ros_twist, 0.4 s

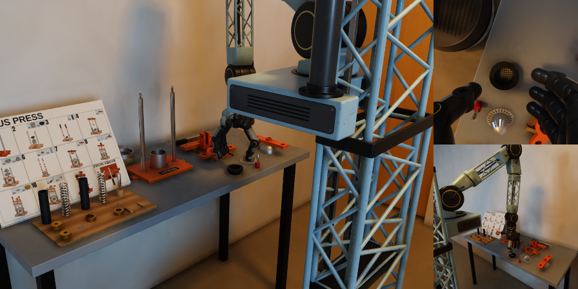R 457 -120 75, 3 1 -100, 94 34 3, 74, tips 0 -50 176, 30 47 178, 0 48 178, -30 47 178. Base. Camera -519 963 629, 66 -67 -34, -71 -71 1

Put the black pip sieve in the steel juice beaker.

twist: {linear: {x: -0.007, y: 0.012, z: -0.116}, angular: {x: 0.00, y: 0.00, z: 0.00}}
gripper: {position: 0.074}
thumb: {thumb_x: 0.000, thumb_y: 0.000, thumb_z: 0.000}
index: {index_x: 0.000, index_y: 0.000, index_z: 0.000}
middle: {middle_x: 0.000, middle_y: 0.000, middle_z: 0.000}
ring: {ring_x: 0.000, ring_y: 0.000, ring_z: 0.000}
cmd_vel: {linear: {x: 0.000, y: 0.000}, angular: {z: 0.000}}
